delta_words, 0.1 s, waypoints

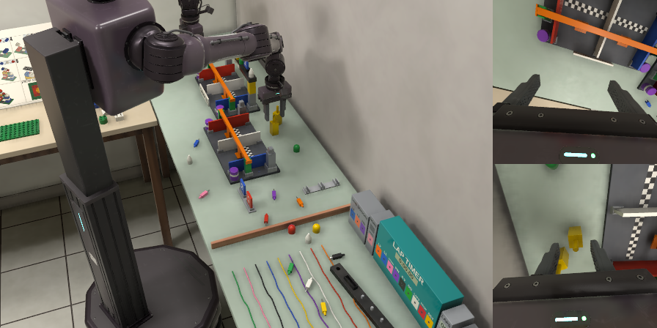R 71 1102 1586, 0 100 0, -92 0 -39, 49. L -233 990 1879, 0 100 0, 51 0 -86, 110. Base. Camera 1963, -2 64 77, 100 3 0

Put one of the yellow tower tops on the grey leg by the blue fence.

R down 25 tipaway 0 L right 0 B501500500
